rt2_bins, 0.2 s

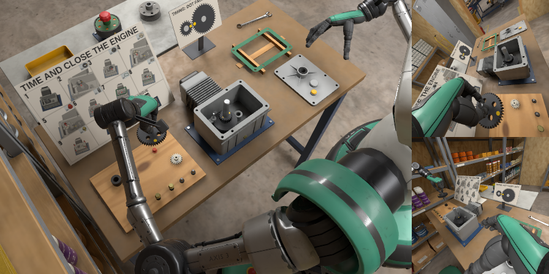R 370 -305 1128, -30 64 -71, 91 42 0, 96, tips 15 -12 123, 21 106 124, 4 106 125, -13 107 122, -28 104 102. L 493 266 1105, -1 2 -100, -53 85 2, 2, tips 15 -35 124, 16 -58 126, 7 -45 63, -10 -42 56, -22 -42 51. Base. Camera 5 471 1926, 39 -32 -87, -63 -78 0

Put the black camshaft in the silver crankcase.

0 128 128 128 128 128 128 0 128 128 128 128 128 128 128 128 128 128 128 128 128 128 128 125 104 140 128 130 101 253 128 128 128 128 128 128 128 128 128 128 128 128 128 128 128 128 128 128
